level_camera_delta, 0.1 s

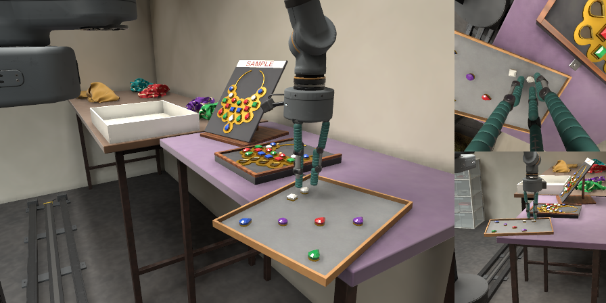R 163 286 696, -1 100 0, -30 0 95, 28. Camera 325, -1 30 95, 100 3 0

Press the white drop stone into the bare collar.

R501500499500500500500
